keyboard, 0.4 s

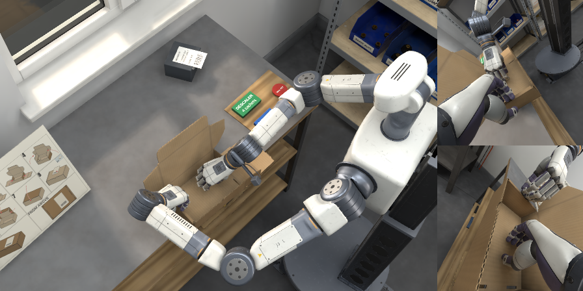R 1 1718 823, -15 98 15, -87 -6 -48, 29, tips 15 25 124, 22 69 125, 4 70 125, -12 70 121, -27 72 109. L -109 1650 696, 0 100 2, -73 2 -69, 17, tips 15 -30 124, 21 -60 123, 4 -63 124, -12 -66 121, -27 -68 109. Base. Camera 2538, 1 87 49, 100 -1 0

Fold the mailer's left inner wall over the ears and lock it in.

R> z2 L> r2 z13 index 0 -4 1 middle -1 -2 1
